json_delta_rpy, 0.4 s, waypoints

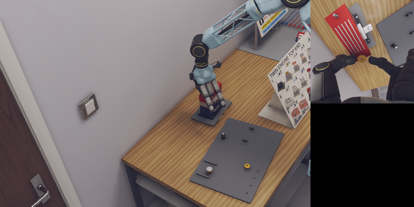R 794 21 157, 0 0 -100, -92 40 0, 32, tips 0 -29 158, 30 125 157, 0 27 160, -30 125 157. Camera -174 1180 1424, 58 -50 -65, -73 -66 -14

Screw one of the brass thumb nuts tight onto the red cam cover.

{"arm": {"position": {"x": -0.4, "y": -0.7, "z": -0.4}, "rotation": {"roll": -0.1, "pitch": -0.1, "yaw": 33.5}, "thumb": {"thumb_x": 0.0, "thumb_y": -0.5, "thumb_z": -0.6}, "index": {"index_x": 0.0, "index_y": 0.1, "index_z": 0.6}, "middle": {"middle_x": 0.0, "middle_y": 0.1, "middle_z": -0.1}, "ring": {"ring_x": 0.0, "ring_y": 0.5, "ring_z": -0.1}}}
